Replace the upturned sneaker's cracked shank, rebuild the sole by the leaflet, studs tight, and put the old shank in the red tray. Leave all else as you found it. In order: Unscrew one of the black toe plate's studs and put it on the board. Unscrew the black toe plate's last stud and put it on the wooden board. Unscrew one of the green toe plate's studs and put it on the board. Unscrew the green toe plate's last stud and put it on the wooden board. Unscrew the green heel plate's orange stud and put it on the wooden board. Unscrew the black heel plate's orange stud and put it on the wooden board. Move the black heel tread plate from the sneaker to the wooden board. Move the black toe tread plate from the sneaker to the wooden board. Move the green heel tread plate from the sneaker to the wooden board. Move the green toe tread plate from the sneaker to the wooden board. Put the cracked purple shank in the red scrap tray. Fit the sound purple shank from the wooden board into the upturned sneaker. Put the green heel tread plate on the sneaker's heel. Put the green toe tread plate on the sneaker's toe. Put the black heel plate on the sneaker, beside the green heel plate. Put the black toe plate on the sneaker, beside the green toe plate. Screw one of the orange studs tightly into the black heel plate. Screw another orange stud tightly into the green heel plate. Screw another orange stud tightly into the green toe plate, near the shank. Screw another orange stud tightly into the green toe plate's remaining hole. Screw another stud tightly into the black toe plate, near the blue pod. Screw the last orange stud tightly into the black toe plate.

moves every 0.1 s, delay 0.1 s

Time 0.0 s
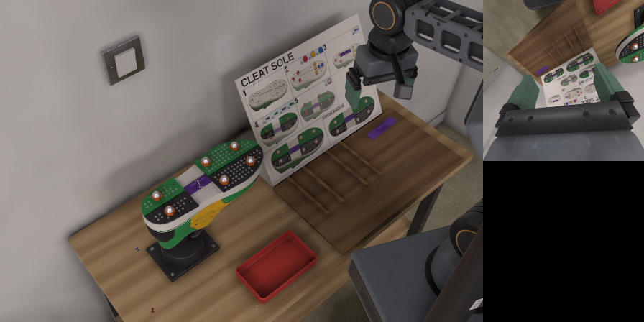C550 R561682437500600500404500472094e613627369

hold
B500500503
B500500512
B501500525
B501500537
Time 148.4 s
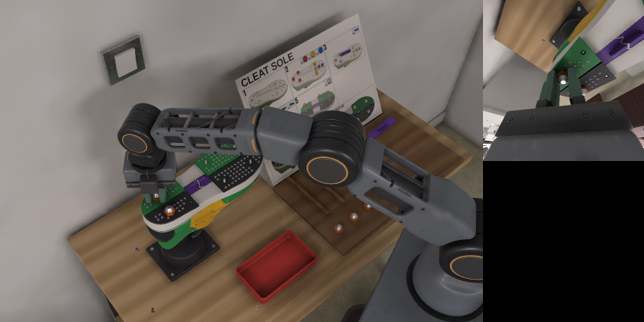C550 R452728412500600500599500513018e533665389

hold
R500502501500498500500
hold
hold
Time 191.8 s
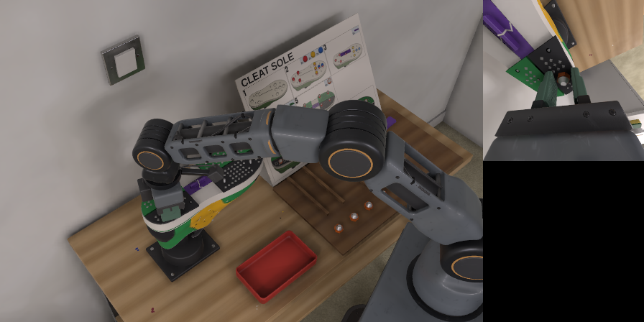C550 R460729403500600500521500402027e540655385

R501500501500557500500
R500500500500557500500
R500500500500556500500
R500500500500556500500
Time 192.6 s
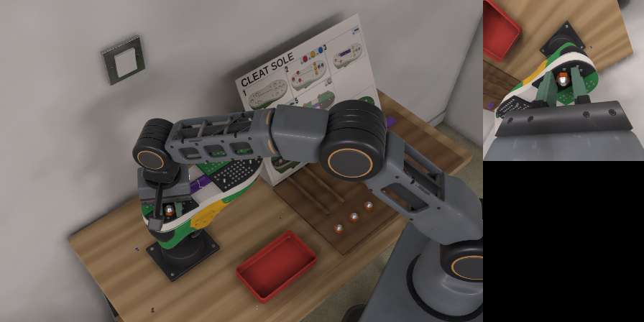C550 R460729403500600500400500497027e540655385

R500500500500557500500
R500500501500557500500
R500500500500556500500
R500500500500557500500
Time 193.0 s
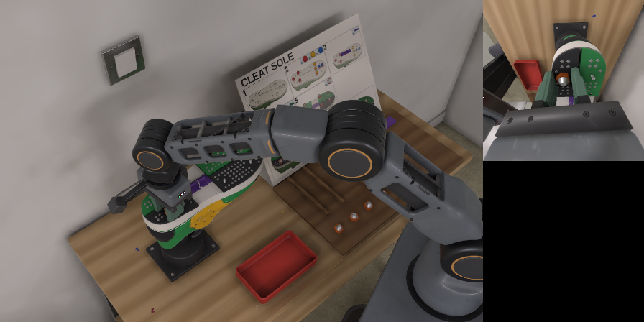C550 R460729403500600500433500574027e540655385

R500500500500557500500
R501500501499552500473
R501500501499531500500
R500499501500510500500
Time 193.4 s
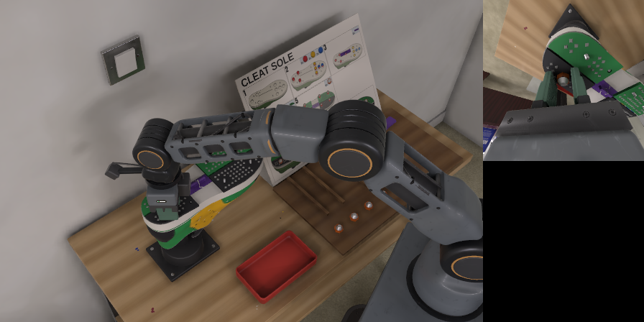C550 R460729403500600499506501600027e540655385

hold
hold
hold
R500500500500496501500
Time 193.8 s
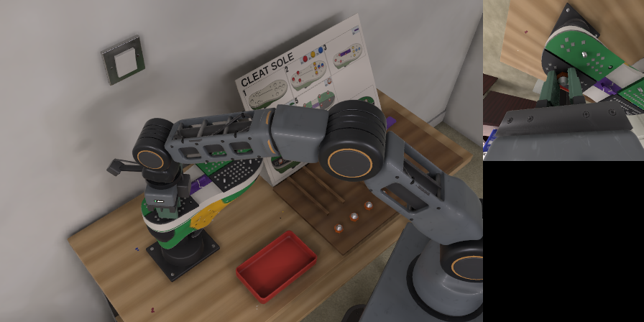C550 R460729403500600499510500600018e540655385

R500500500501477501500
R500500500501455500500
R500500500501445500500
R500500500501443500500
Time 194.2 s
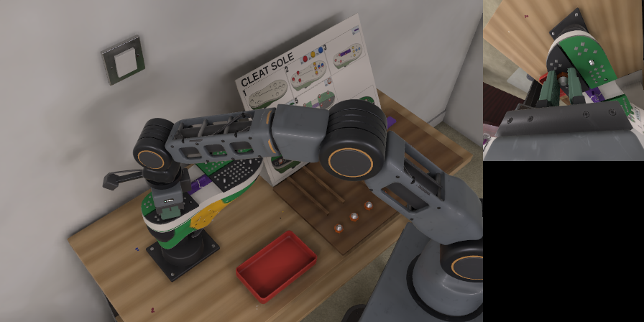C550 R460729403500600500464500593018e540655385

R500500500501443500500
R500500500501444500500
R500500500501444500500
R500500500500443500500
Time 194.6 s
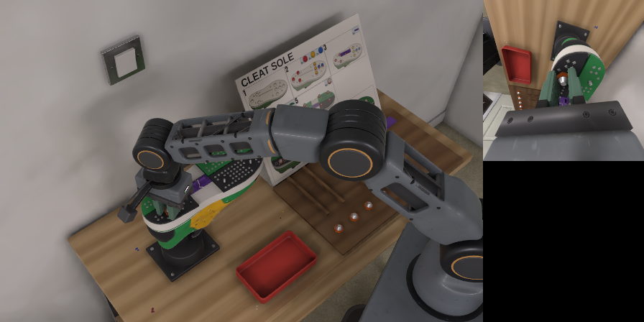C550 R460729403500600500405500533018e540655385

R500500500500443500500
R500500500500444501500
R500500500500444501500
R500500500500443500500
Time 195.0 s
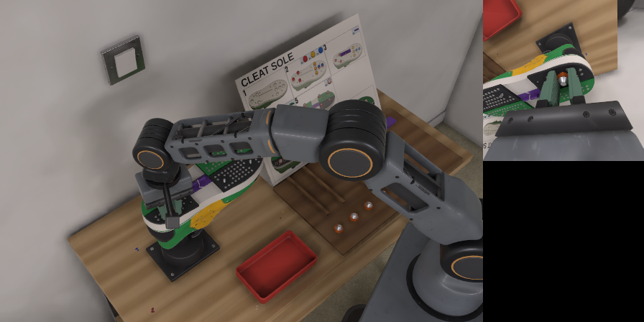C550 R460729403500600500414500448018e540655385

R500500500500443500500
R500500500500444500500
R500500500500444500500
R500500500500443500500
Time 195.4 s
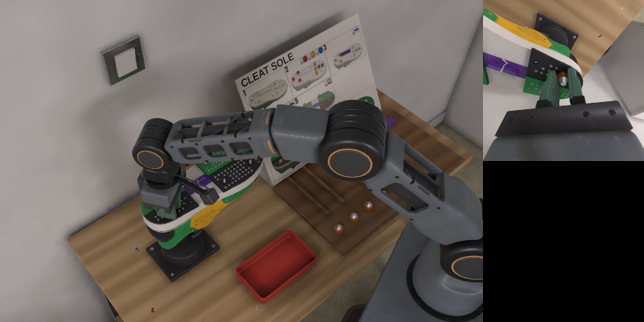C550 R460729403500600500484500401018e540655385

R500500500500443500500
R500500500500443500500
R500500500500443500500
R500500500500444501500
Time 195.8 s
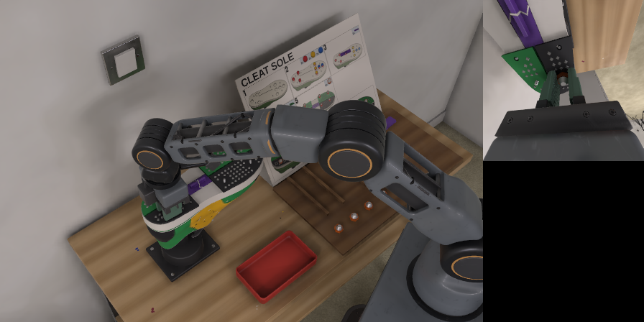C550 R460729403500600500566499425018e539655385

R500500500500444501500
R500500500500443500500
R500500500500443500500
R500500500500447501510
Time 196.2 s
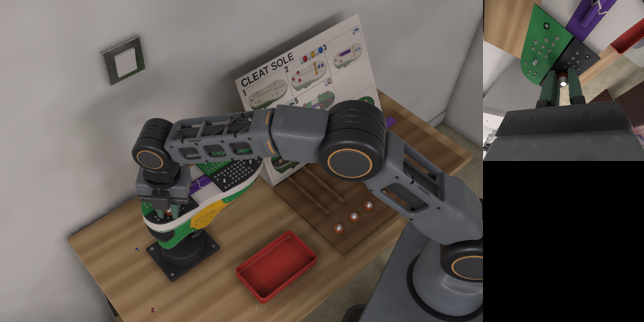C550 R460728403501600500600499502018e539655385

R500500500500467501509
hold
hold
hold
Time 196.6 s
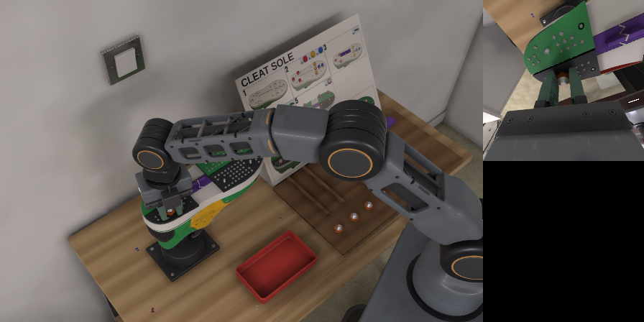C550 R460729403500600500591500541026e540655385

hold
R500500501500504500500
R500500501500524500500
R500500500500546500500
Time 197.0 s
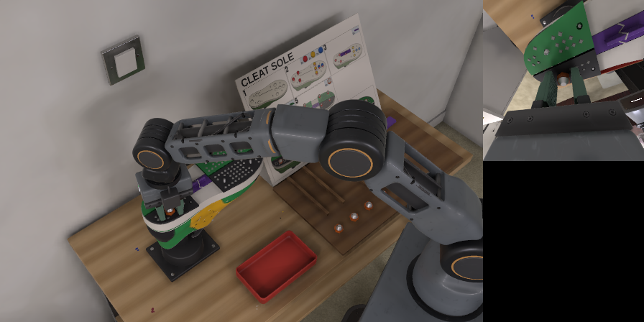C550 R460729403500600500594500534027e540655385

R500499500500555500500
R500500500500556500500
R500500500500557500500
R500500500499557500500
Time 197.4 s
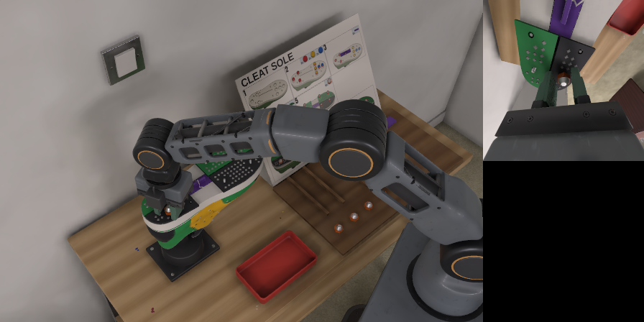C550 R460729403500600500588500453027e540655385

R500500500499557500500
R500500500500556499500
R500500500500556499500
R500500500500557500500
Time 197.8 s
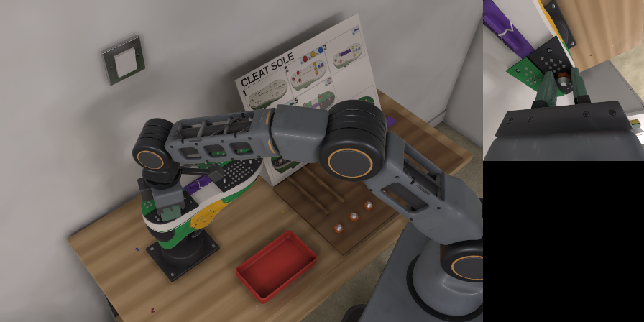C550 R460728403500600500521500402027e540655385

R500500500500557501500
R500500500500557500500
R500500500499556500500
R500500500499556500500
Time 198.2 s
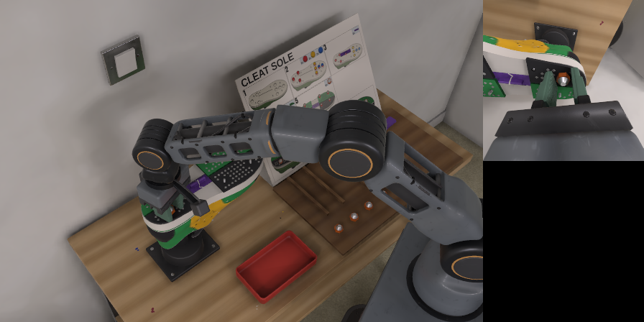C550 R460729403500600500438500421027e540655385

R501499500500557500500
R500500500500557500500
R500500500500556500500
R500500501500556500500
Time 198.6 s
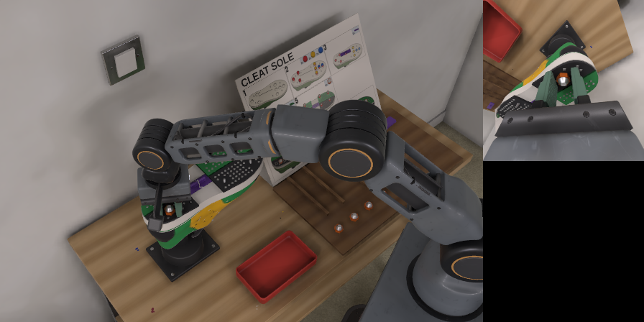C550 R460729403500600500400500497027e540655385

R500500500500557500500
R500500500500557500500
R500500500500557500500
R500500500500556500500
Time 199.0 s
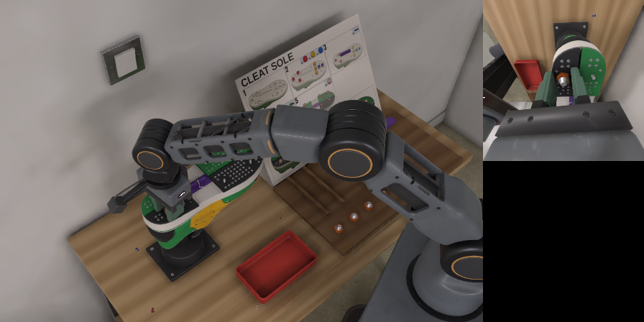C550 R460729403500600500434500575027e540655385

R500500500500556500500
R500500501499552501500
R500499501499532501500
hold
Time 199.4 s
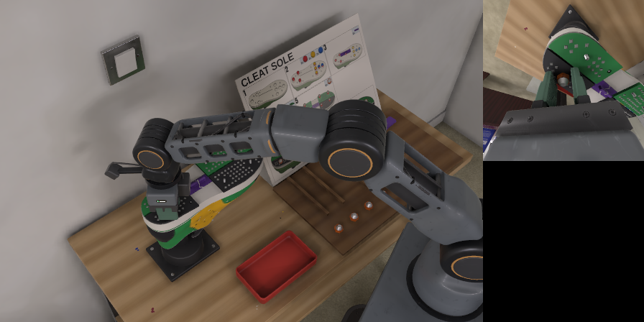C550 R460729403500600499506501600027e540655385

hold
hold
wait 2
R500500499
hold
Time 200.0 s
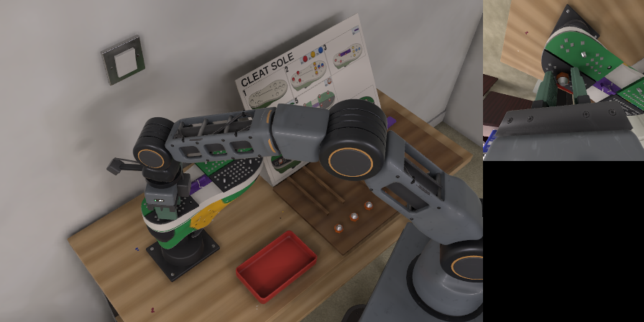C550 R460728403500600499509501600027e540655385

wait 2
R501500500500500500473
hold
R500500500
hold
